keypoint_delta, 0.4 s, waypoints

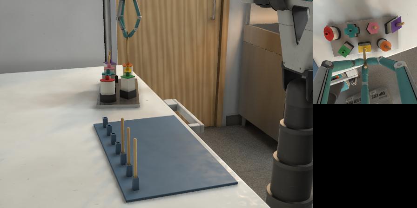R -119 308 1687, 0 100 0, 55 0 84, 5, tips 0 -8 199, 8 5 200, -8 5 200. Base. Camera 1425, 0 34 94, 100 0 0

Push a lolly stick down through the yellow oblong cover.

R505505502502500504497500496t500501500i497498499m504498499 B500500500
